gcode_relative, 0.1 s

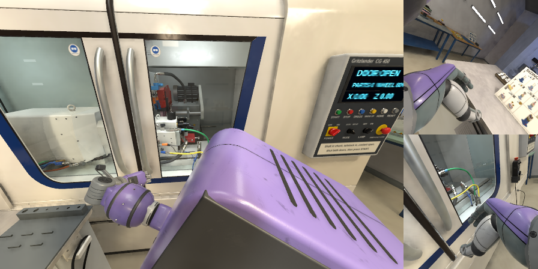R 467 -514 1020, 52 -53 -67, -70 -71 2, 52, tips 15 13 124, 21 81 125, 4 81 125, -12 81 122. L 188 411 1050, 91 -14 -38, -13 -99 5, 52, tips 15 -13 124, 21 -81 125, 4 -81 125, -13 -81 122. Base. Head -75 23. Camera 26 -90 1472, 24 -89 -38, -97 -26 0

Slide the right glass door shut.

M2
